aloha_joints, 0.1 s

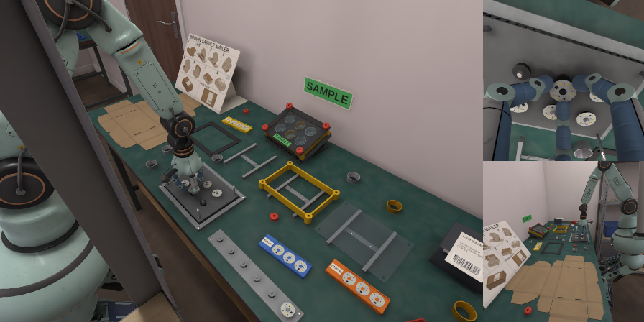R joints -5 19 133 -4 18 -81, 324 32 51, 0 0 -100, 0 100 0, 27, tips 0 -22 146, 18 10 146, -19 11 146. Torso joints 227. Base. Camera 204 -607 694, 32 69 -65, 89 -46 -4
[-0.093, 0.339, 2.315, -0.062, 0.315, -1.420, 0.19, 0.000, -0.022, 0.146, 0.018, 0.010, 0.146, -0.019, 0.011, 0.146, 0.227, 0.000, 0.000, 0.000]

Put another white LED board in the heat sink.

[-0.093, 0.376, 2.313, -0.068, 0.277, -1.413, 0.09, 0.000, -0.018, 0.145, 0.013, 0.006, 0.144, -0.014, 0.008, 0.144, 0.227, 0.000, 0.000, 0.000]
